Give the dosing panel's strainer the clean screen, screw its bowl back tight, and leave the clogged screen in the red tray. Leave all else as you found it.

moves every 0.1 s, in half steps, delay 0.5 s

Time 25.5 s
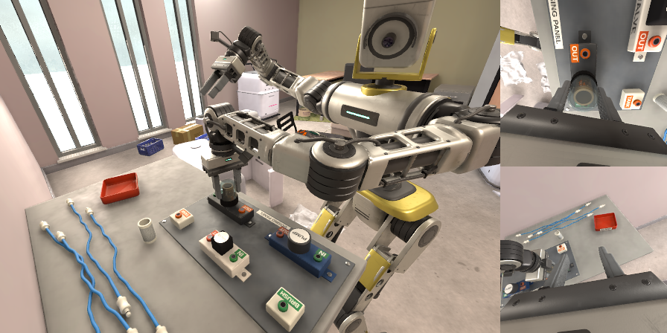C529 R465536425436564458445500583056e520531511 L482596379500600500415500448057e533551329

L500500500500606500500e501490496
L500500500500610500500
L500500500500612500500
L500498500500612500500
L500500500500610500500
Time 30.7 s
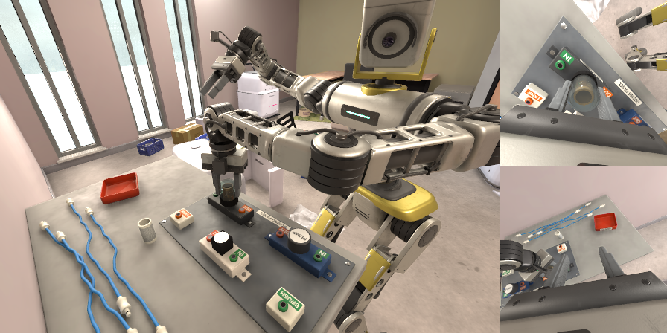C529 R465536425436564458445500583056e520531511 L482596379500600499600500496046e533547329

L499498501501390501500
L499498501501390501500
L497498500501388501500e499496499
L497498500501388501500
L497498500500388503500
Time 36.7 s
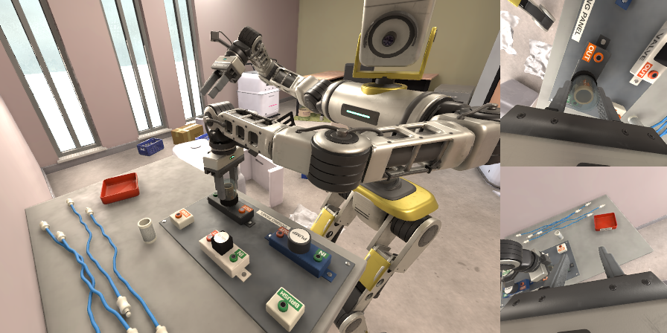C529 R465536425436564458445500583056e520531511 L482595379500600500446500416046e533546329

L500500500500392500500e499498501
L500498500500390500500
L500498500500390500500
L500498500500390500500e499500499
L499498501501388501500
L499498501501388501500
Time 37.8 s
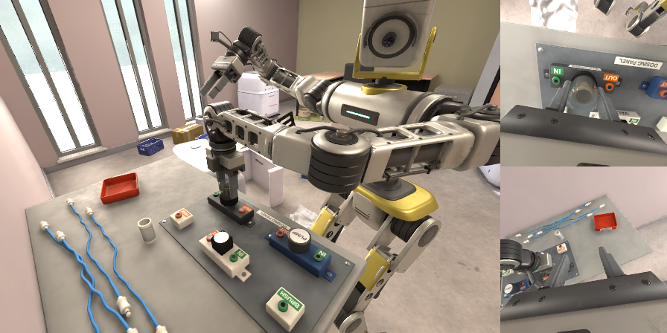C529 R465536425436564458445500583056e520531511 L482595379500600500579500439046e533547329

L499496501501390501500
L499496501501388501500e499498499
L499496501501388501500
L499496501500390503500
L499496501500390503500
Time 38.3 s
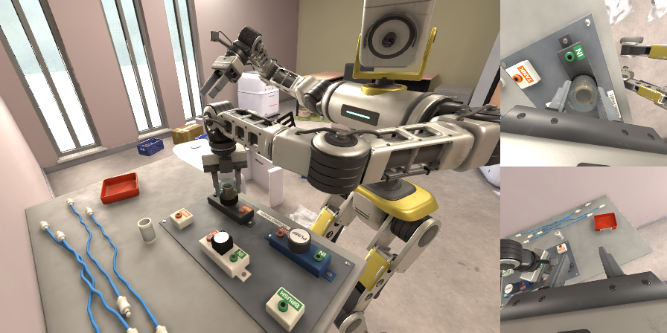C529 R465536425436564458445500583056e520531511 L482595379500600500593500537046e533547329

L499496501499388501500e501496499
L497496500499388501500
L497496500499390501500
L497496500499390501500
L497496500499388501500
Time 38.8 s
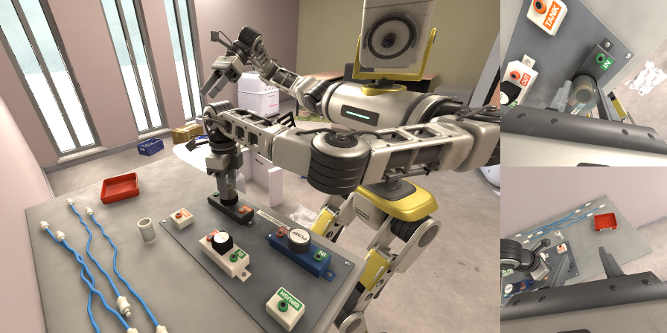C529 R465536425436564458445500583056e520531511 L482595379501600500515500599046e533548329

L499494499500388500500e499498501
L499494499500390500500
L500494500500390500500
L500494500500388500500e499496501
L500500500500396500500
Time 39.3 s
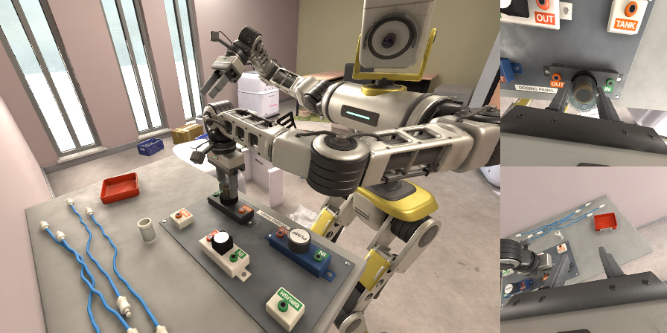C529 R465536425436564458445500583056e520531511 L482595379500600500422500563046e533549329

L499500499500436500500
L500500500500476500500
hold
hold
L501484499
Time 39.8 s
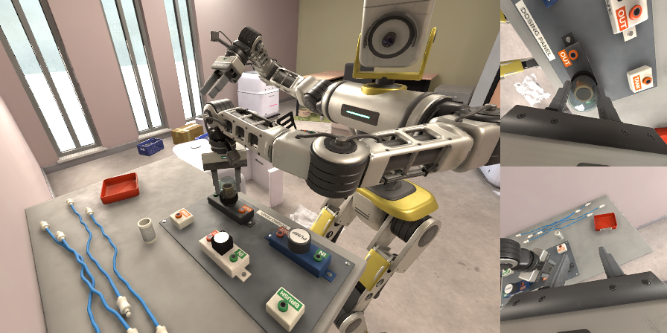C529 R465536425436564458445500583056e520531511 L482594379500600500406500465046e533549329

R501502499 L501466499
R505510489500502500500 L500442500
R512524476500508500500 L503426497
R523542455500514500500 L516430477500502500500e508456480
R533558438500518500500e471452461 L532448451500504500500e521452446
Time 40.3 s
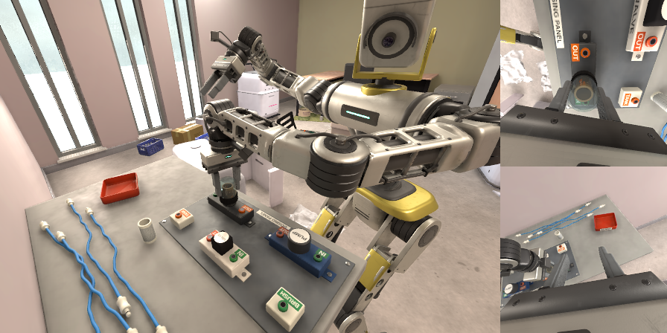C529 R465536425436564458445500583056e520531511 L482594379500600500415500448046e533548329

R537566428500520500500e460432440 L547472429500506500500e537454417
R540566425499520501500 L557490419500508500500e548460405
R539570427500522500500 L561500415500508497500e554480408
R539570427499522499500 L562500413500508497500e560492413
R539568427499522499500 L561500412499508499500e567492417
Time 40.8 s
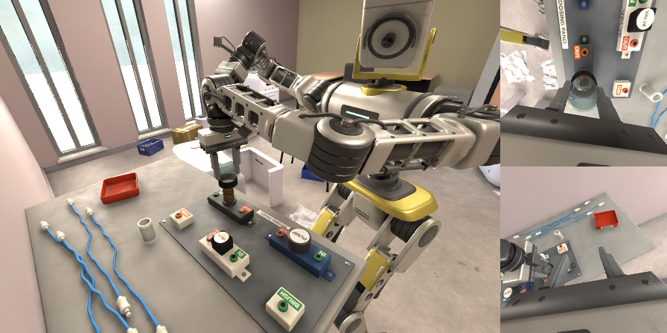C529 R469543418433564463451500587056e516525506 L484578376499600500414499449046e535538324

R540566428500522500500 L562500413500508500500e574486424
R540566428500520500500 L561498415501508499500e577496430
R538564431499518499500 L560500413500508497500e579506437
R530548448499514499500 L558500418499508499500
R520530467500510500500 L556498423499508499500
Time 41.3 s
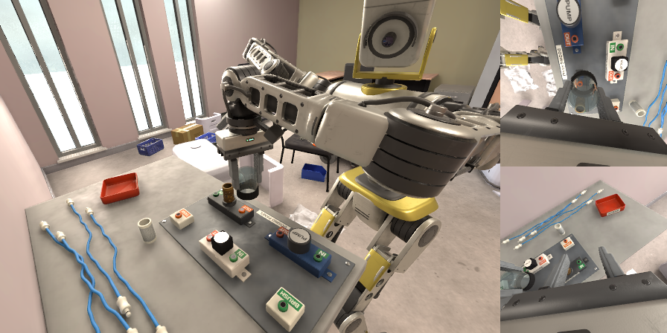C529 R479562398427564476469500595056e501507474 L500575353500600500411500455046e551532299

R509514484 L542498441
L526500461500502500500
L511500483
hold
hold
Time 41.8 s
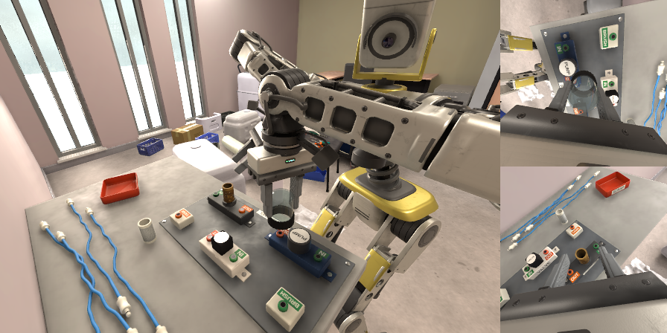C529 R488577381424564489485500599056e497507439 L516575330500600500408500462046e572533283

hold
L500500500
hold
hold
R494510500
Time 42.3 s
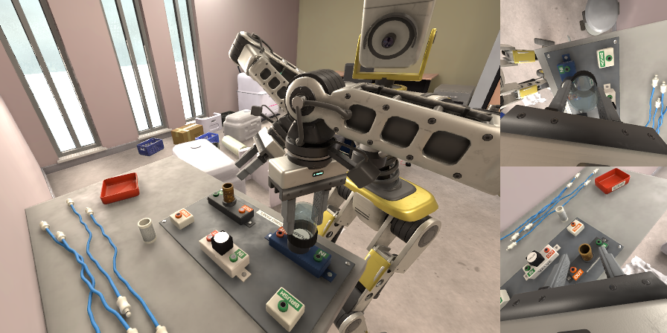C529 R489578380424564490486500599056e497508438 L521575323500600500407500463046e578534280

R487520499
R476534496
R469544495
R467548494
R469548495
R476538496
R484524499
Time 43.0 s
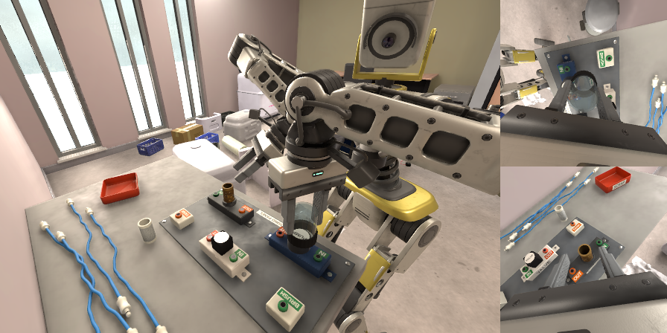C529 R486582379424564490487500599056e495511438 L521575323500600500407500463046e578534280

R493512499
hold
R500500500
hold
hold
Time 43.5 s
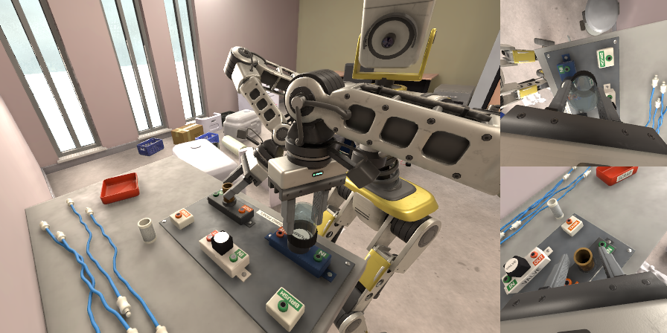C529 R479593378424564490486500599056e492518437 L521575323500600500407500463046e578534280

hold
R500500500500500500468
hold
hold
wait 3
R500484500500500500490e506484503
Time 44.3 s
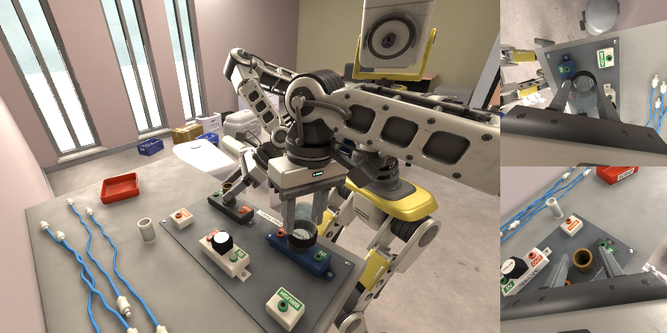C529 R479594378424564490486500599032e492518437 L521575323500600500407500463046e578534280

R500464500
R496434502
R485418505
R457436517
R423470526e501494564
R403496533e496508562
R398504536e495518558
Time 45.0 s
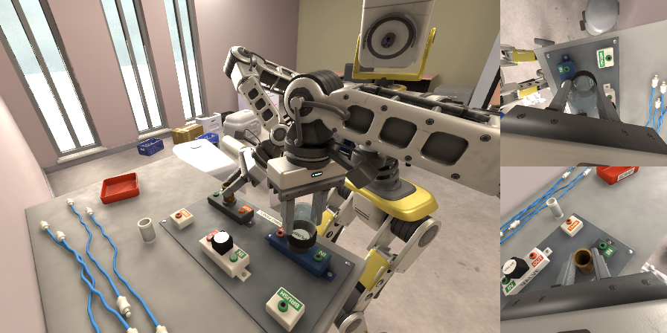C529 R478590378425565490486500599030e493514440 L521575323500600500407500463046e578534280

R398502536e495520553
R399502534e490534548
R399502534e489542544
R398504536e493534534
R398500533499500501500
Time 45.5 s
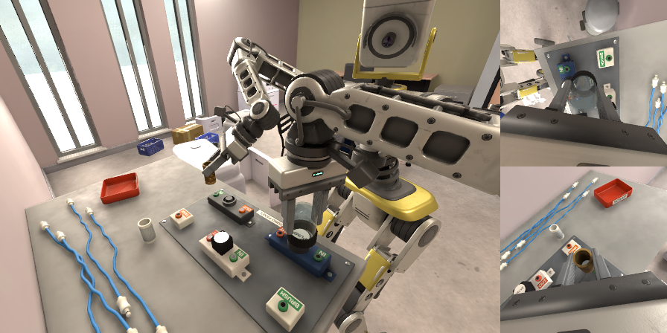C529 R461579384424564490486500599030e494513456 L521575323500600500407500463046e578534280

R399502534e492534517
R399502534e490536510
R399502534
R399500531
R399502531
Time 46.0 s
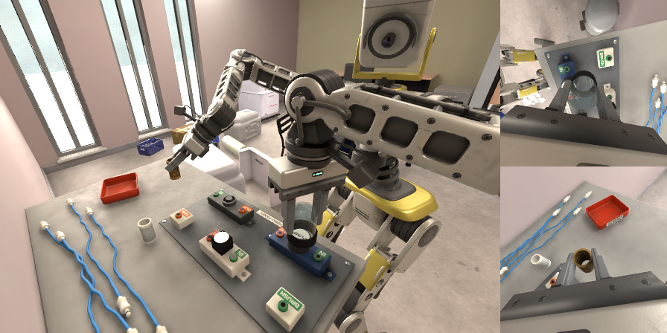C529 R433579394424564490487500599030e491521466 L521575323500600500407500463046e578534280

R402508531
R409518530
R434544518
R462568508
R484576502
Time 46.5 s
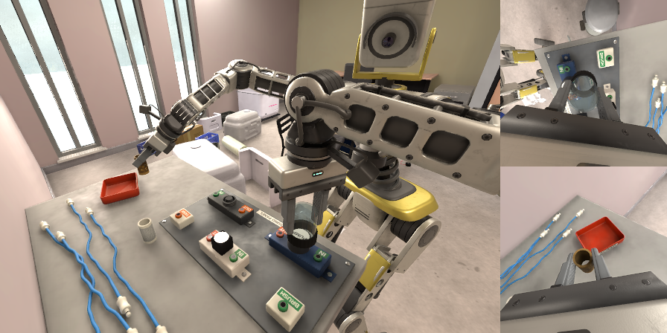C529 R405580404424564490487500599030e489529464 L521575323500600500407500463046e578534280

R497566497
R501548496
R501528499
R501512499
R500504500
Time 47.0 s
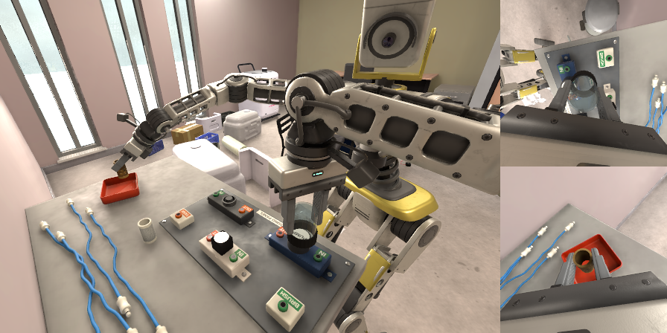C529 R386591410424564490487500599030e486541456 L521575323500600500407500463046e578534280

hold
hold
R500500500500500500527
hold
hold
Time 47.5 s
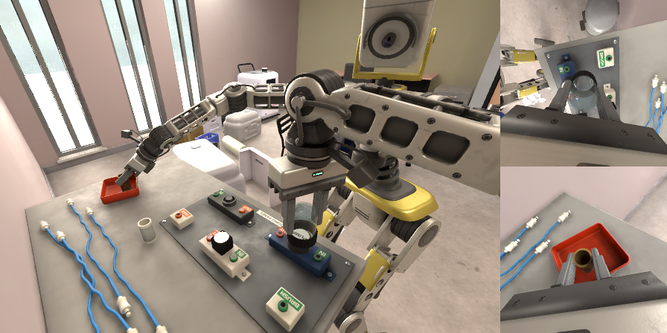C529 R386600410424564490486500599030e485545455 L521575323500600500407500463046e578534280

hold
hold
hold
R500498500
R500482500
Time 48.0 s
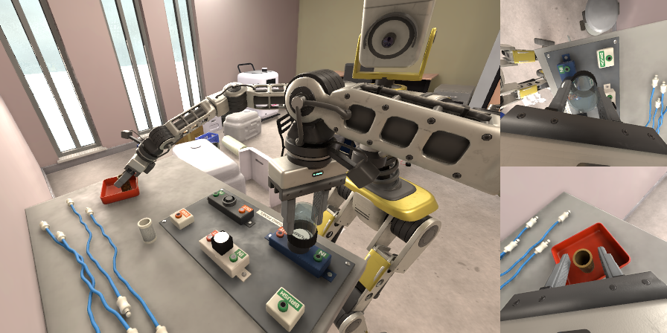C529 R386601410424564490486500599057e485545455 L521575323500600500407500463046e578534280

R501462499e502474504
R503438497e503460506
R510424490
R532436466
R555458442
R569482427
R573496420
R575502417
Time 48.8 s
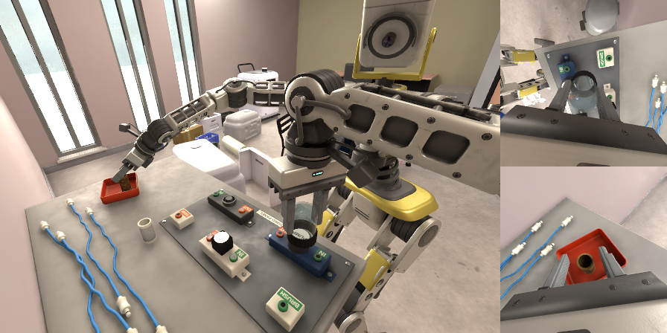C529 R387591409424564490487500599057e486537456 L521575323500600500407500463046e578534280

R575502417
R574502419e503486453
R574502419e505484447
R577502418e507488443
R577502418e509492440
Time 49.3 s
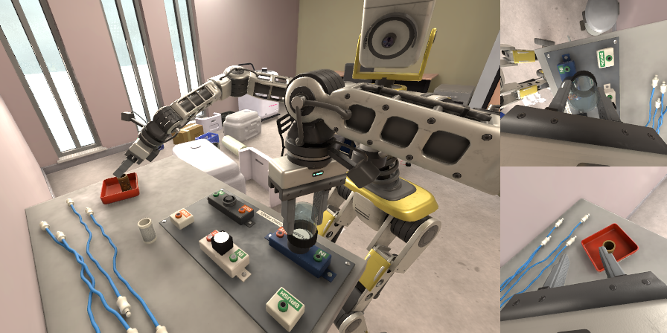C529 R403583392424564490487500599057e487530453 L521575323500600500407500463046e578534280

R573502420e512496437
R567502426e514498439
R553502443
R534502464
R515502484
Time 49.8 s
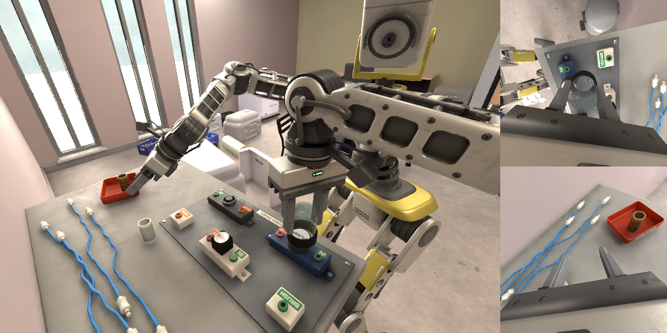C529 R424583369424564490487500599057e489527438 L521575323500600500407500463046e578534280

hold
R500500500
hold
hold
hold
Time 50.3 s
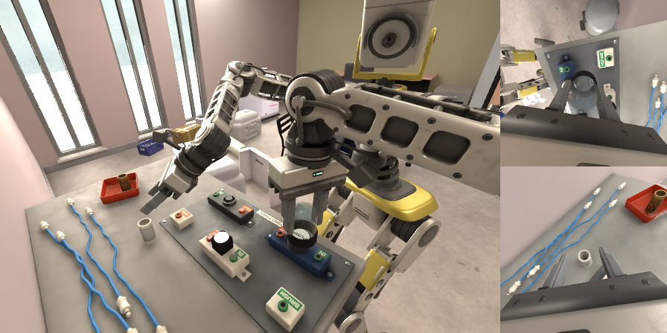C529 R438584354424564490487500599057e491527427 L521575323500600500407500463046e578534280

hold
R497512500
R493524499
R484542496
R477552498
R472556498
R469552495
R474540495
R483526498
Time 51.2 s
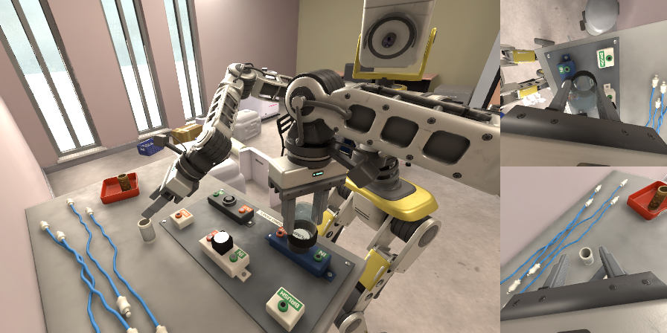C529 R437587354424564490486500599057e491530426 L521575323500600500407500463046e578534280

R492512500
R497504500
hold
hold
R500500500500500500467
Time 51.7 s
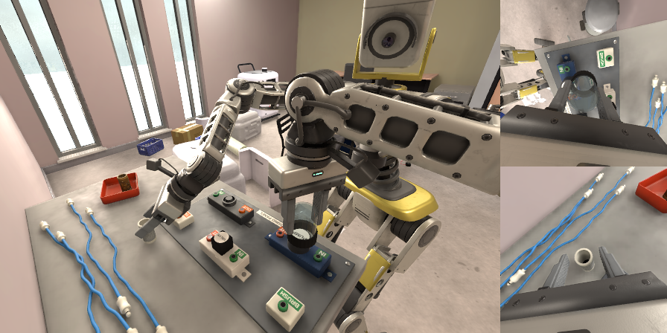C529 R430600353424564490487500599057e490539423 L521575323500600500407500463046e578534280

hold
hold
hold
hold
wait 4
R500500500500500500490
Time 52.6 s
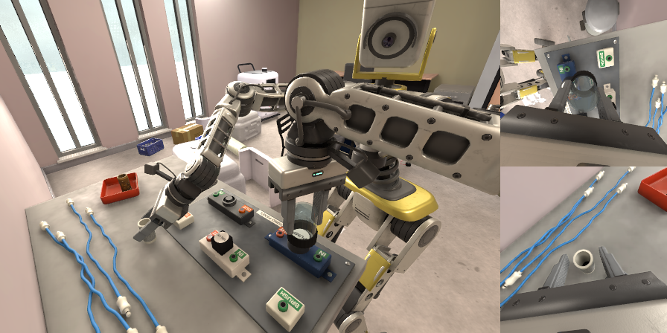C529 R429602353424564490486500599036e490540422 L521575323500600500407500463046e578534280

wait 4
R500486500
R500468500
R500442500e503462508
R501424501
R511418505
R526424513
R553448528
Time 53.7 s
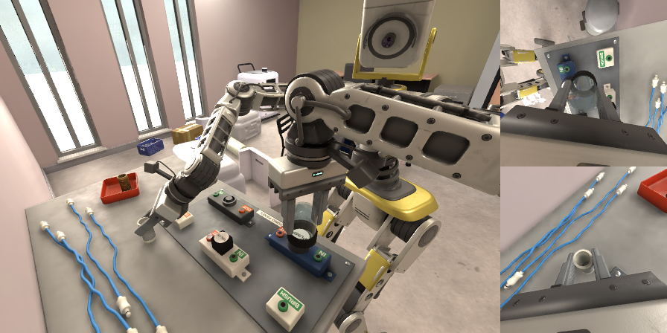C529 R429598353424564490486500599029e490538423 L521575323500600500407500463046e578534280

R578474540
R588492547e501462545
R589500548e504466539
R592504548e505472535
R593504549e505478530
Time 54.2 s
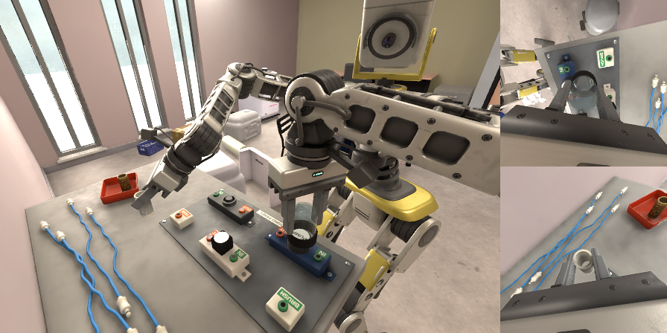C529 R435579356424564489486500599029e491525430 L521575323500600500407500463046e578534280

R593502549501502499500e506480522
R589504548e508482515
R578522540e502494504
R559538531e497508492
R533544517e494516486
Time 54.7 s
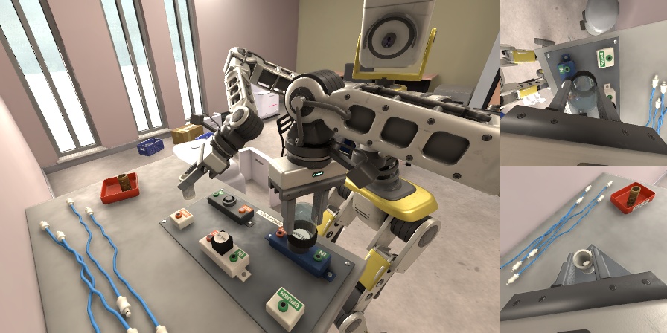C529 R460578369424564489486500599029e492516441 L521575323500600500407500463046e578534280

R511536505
R503522500
hold
hold
hold
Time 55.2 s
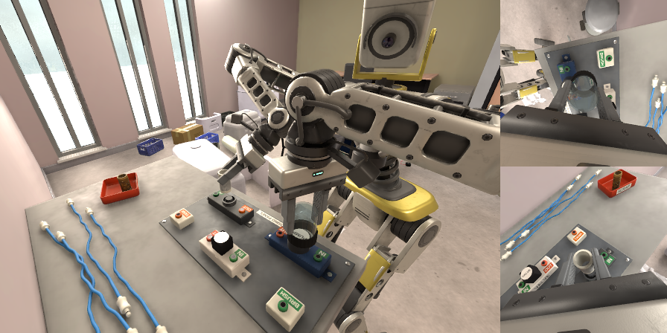C529 R478584378424564490487500599029e492516441 L521575323500600500407500463046e578534280

R500508500
R500516500
R500520500
R500520500
R500520500
R500520500
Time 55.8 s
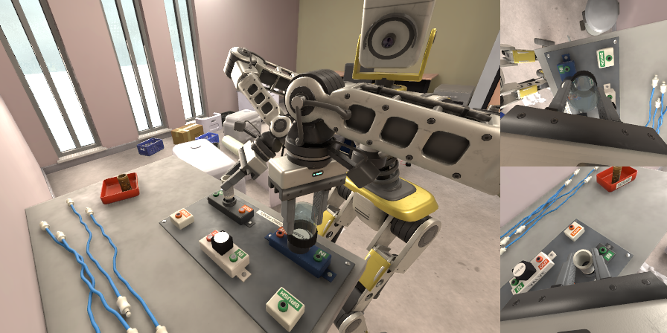C529 R478588378424564490487500599029e492518440 L521575323500600500407500463046e578534280

R499522499 L500500500
R499520499
R500516500
hold
hold
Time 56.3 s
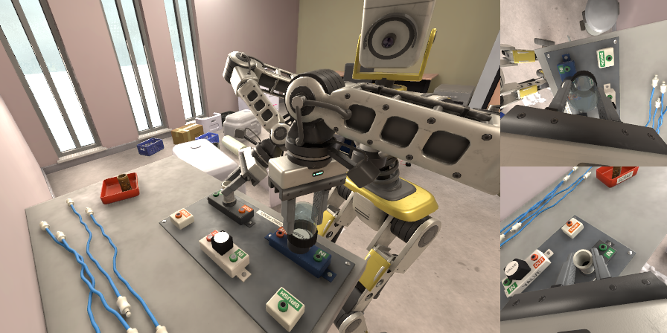C529 R478593378424564490487500599029e490521438 L521575323500600500407500463046e578534280

hold
R500510500500500497527
R500502500
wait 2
R500498500
hold
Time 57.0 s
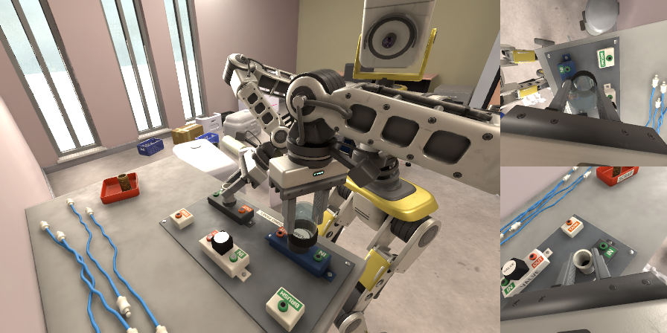C529 R478594378423563490487500599030e490522438 L521575323500600500407500463046e578534280

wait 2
R500486500
R500468500e507474510 L499500501
R499444501e512462519 L492500512
R496430507500496500500e514458538 L481500526500498500500
R484438532500486500500 L465500549500496500500
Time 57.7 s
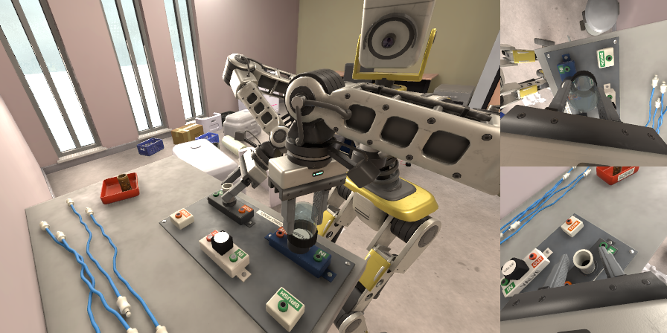C529 R478594378424564490487500599056e490522438 L521575323500600500407500463046e578534280

R472454553500476500500 L453500568500494500500
R462472569500468500500 L444500580500492500500
R460482575500466500500 L440500584500492500500
R461486576500466500500 L440500584500494500500e427484566
R463488575500464500500e559568657 L442498585500494503500
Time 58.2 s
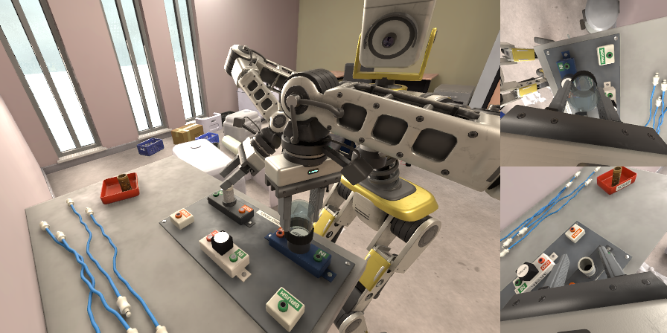C529 R477581379424564488484500599056e493513449 L518575327500600500407500462046e571533283

R463488575500464500500e568590641 L443498584500492503500
R461488576501466501500e576590618 L442500582500492500500
R461488576501466501500 L440500581500492500500
R465488572500466500500 L442502582501492501500
R473490555499474501500 L446508578501494501500
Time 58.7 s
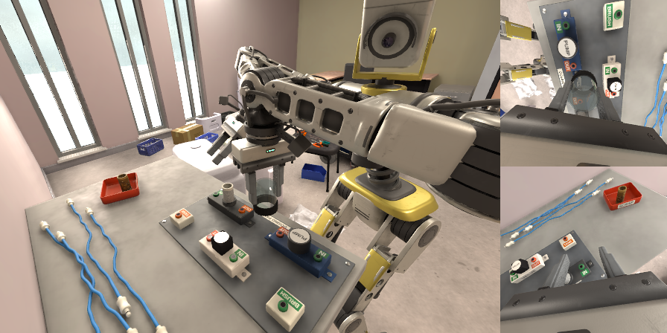C529 R467574398431564466455500590056e502523491 L503575349501600500410501456046e551530300

R483494536500484503500 L451520567500494503500
R492498517501492501500 L469538539
L489554514
L497562500
L500560497e496524496
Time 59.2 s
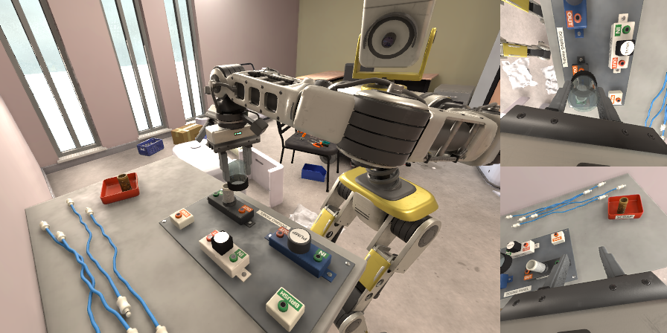C529 R458571418446564446430501571056e521542513 L487575372501600500414501450046e537530324

L501544499
L500530500
L500522500
L500516500
L500508500
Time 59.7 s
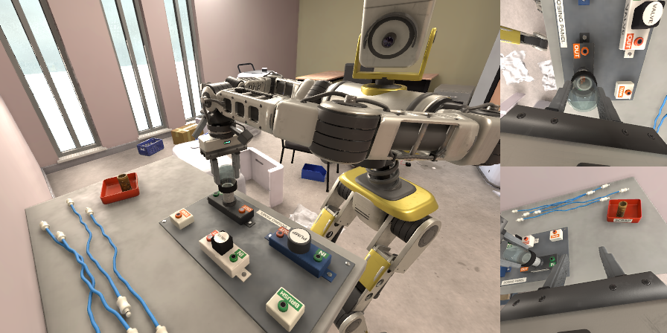C529 R456571421448564443426500567056e522544514 L482588379499600500415499448046e534537329

hold
hold
hold
L500504500500546500500
L500504500500592500500
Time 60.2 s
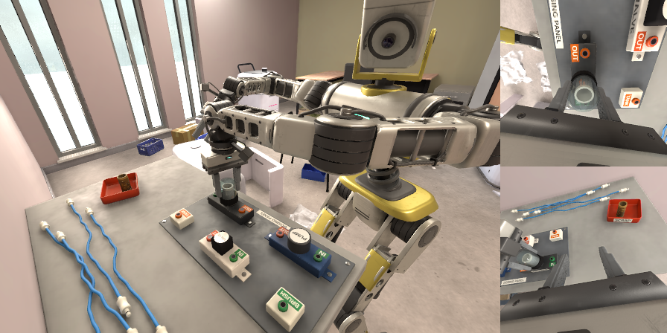C529 R456570421448564443426500568056e522544514 L482595379499600500415500448046e534539329

L500504500499610499500e500506500
L500504500499612499500
L500504500500612500500
L500504500499612501500e499500501
L499504499499612501500
L497504500499612501500
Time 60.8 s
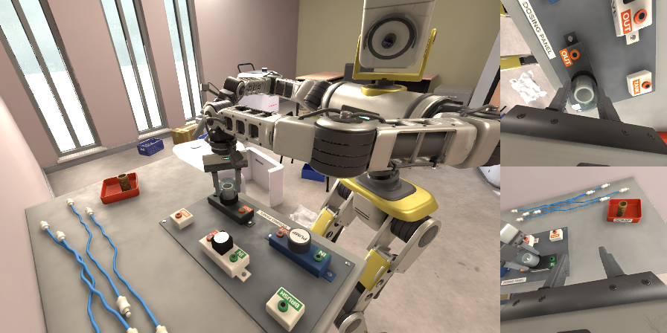C529 R456570421448564443426500568056e522544514 L482595379500600500400500499046e534540329

L497504500499612501500
L497504500499612501500e500504500
L497504500499612501500
L497504500499612501500
L497504500499612501500e501498501
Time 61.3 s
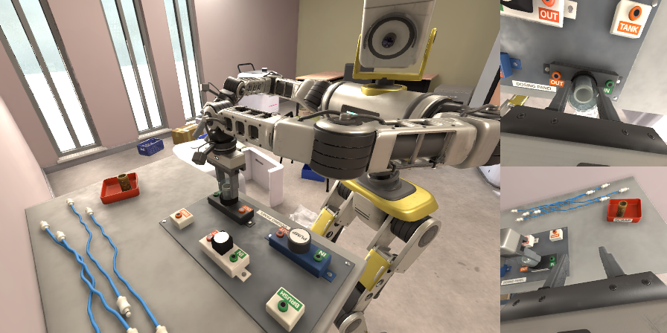C529 R456571422448564443426500568056e522544514 L482595379500600501449500586046e534541329

Re499504499 L497504500500612503500
L499504501500612503500
L499504501500612503500
L499504501500610503500
L499504501500610503500
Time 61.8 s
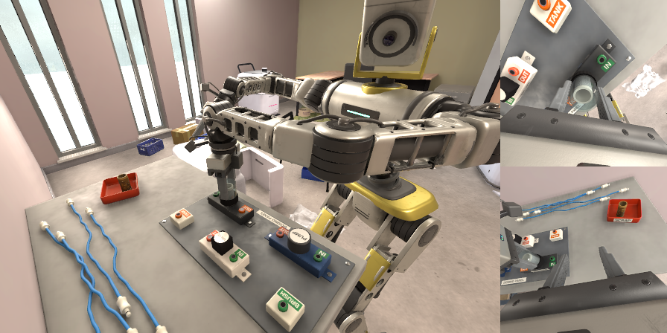C529 R457571421448564443426500568056e522544514 L482595379501600500548499588046e534542329

L499504501500612503500
L499504501501612501500e499498501
L499504501501612501500
L499504501501612501500
L499504501501610501500
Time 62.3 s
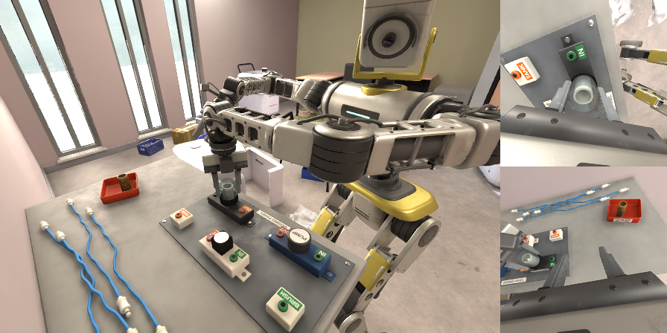C529 R456571422448564443426500568056e522544514 L482595379501600500600499503046e534543329

L499504501501610501500e500502497
L499504501501612501500
L499504501500612500500
L499504501500610500500
L500504500500602500500e501498499
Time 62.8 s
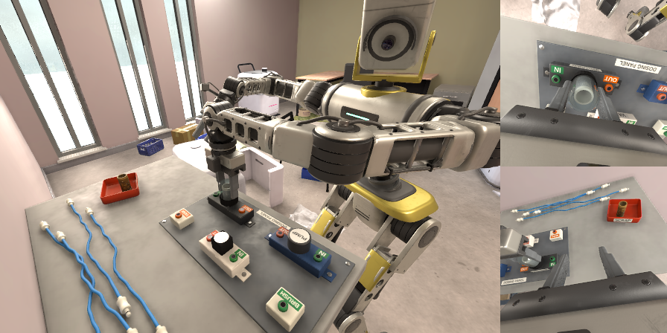C529 R456570421448564443426500568056e522545514 L482595379500600500544499410046e534543329

Re499498499 L500504500500566500500
hold
hold
hold
L500504500500500500512
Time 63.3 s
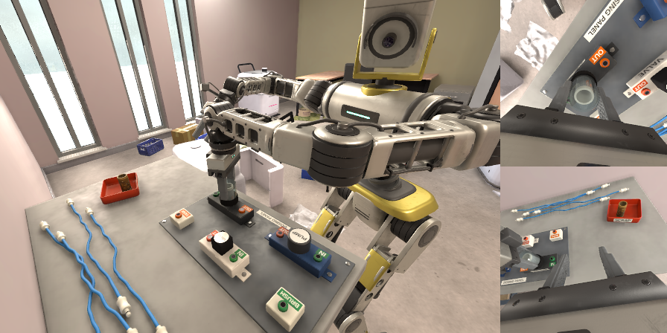C529 R456571421448564443426500568056e522544514 L482595379500600500455500411046e534543329

hold
hold
hold
L500498500500492500500
L500500500500454500500
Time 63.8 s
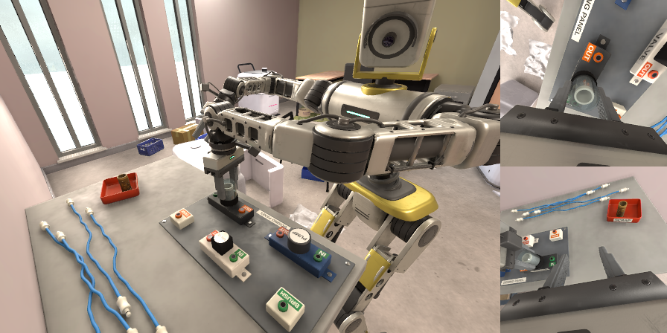C529 R456571422448564443426500568056e522544514 L482596379500600500446500416057e534542329

L500500500500412500500
L500500500500392500500
L499500501501390501500
L499500501501390501500
L500500500501388499500e501498499
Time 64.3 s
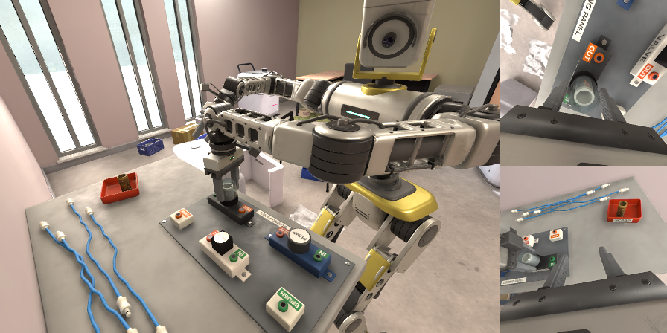C529 R456571422448564443426500568056e522544514 L482596379500600500458500409058e534543329

L501500499501388499500
L500500500500390500500
L500500500500390500500e501498499
L500500500500388500500
L500500500500388500500
